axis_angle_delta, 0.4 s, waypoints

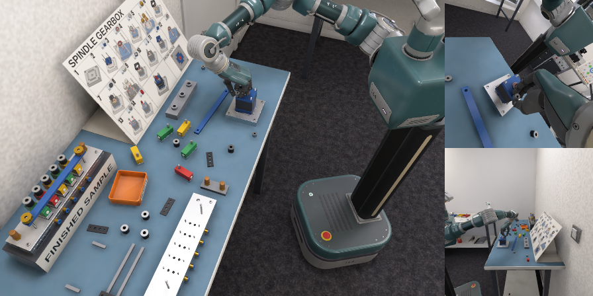R 519 -138 106, 0 0 -100, -100 3 0, 6, tips 15 36 124, 24 58 125, 6 57 125, -10 43 56, -22 42 51. Base. Camera 713 699 915, -11 -60 -79, -99 17 0

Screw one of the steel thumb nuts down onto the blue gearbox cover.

position: 0.0 -0.2 0.1; rotation: 0.00 0.01 -1.00 53.8; gripper: 0.0; thumb: 0.3 1.0 -0.3; index: -0.1 -0.5 -0.2; middle: 0.0 -0.6 -0.3; ring: 0.0 -0.1 0.0; little: 0.1 -0.1 0.0
base: 0.0 0.0 0.0
